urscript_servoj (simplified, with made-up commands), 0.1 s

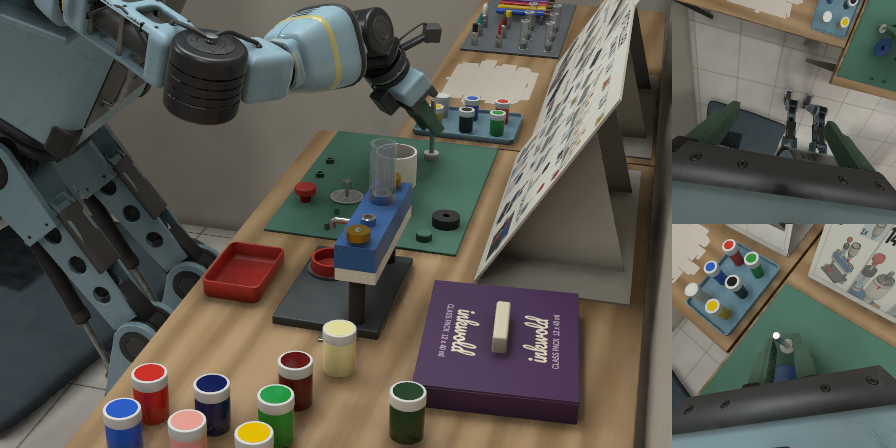R joints 103 35 -86 106 -121 54 30, 564 -44 66, 42 45 -79, 73 -68 0, 22. L joints 153 54 -84 119 127 -108 73, 353 238 357, 0 0 -100, 0 -100 0, 110. Torso joints 391. Camera 849 -1649 703, -23 86 -45, 96 26 1
right: servoj([1.7913, 0.6083, -1.5088, 1.8432, -2.1165, 0.9419, 0.5173])
right: rq_move(205)
left: servoj([2.6755, 0.9418, -1.4635, 2.0830, 2.2089, -1.8904, 1.2682])
left: rq_move(0)
set_torso([0.391])

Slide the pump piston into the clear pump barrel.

right: servoj([1.8864, 0.5061, -1.5267, 1.7237, -1.9157, 1.1372, 0.4390])
